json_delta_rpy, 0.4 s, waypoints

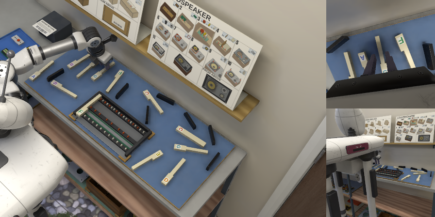R 774 213 54, 27 0 -96, 0 -100 0, 26. Base. Camera -78 -715 1480, 48 33 -81, 65 -76 7

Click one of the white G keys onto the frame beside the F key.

{"arm": {"position": {"x": 3.4, "y": -0.7, "z": -22.3}, "rotation": {"roll": 0.1, "pitch": -0.5, "yaw": 0.0}}, "base": {"forward": 0.0, "left": -0.2, "turn_left": 0.0}}
